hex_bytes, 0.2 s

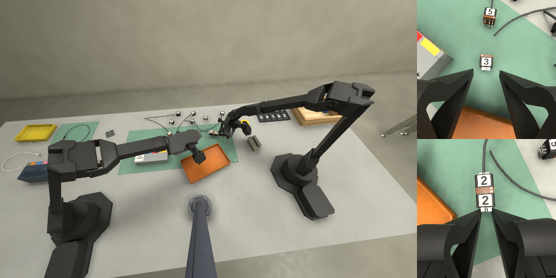R 64 617 456, -42 91 8, 24 3 97, 15. L -133 604 373, -34 87 36, 73 1 68, 38. Camera 655, 0 83 56, 100 0 0

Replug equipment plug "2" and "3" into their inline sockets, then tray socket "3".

7FA801805800800800D9B7FC80381380681080A6D3
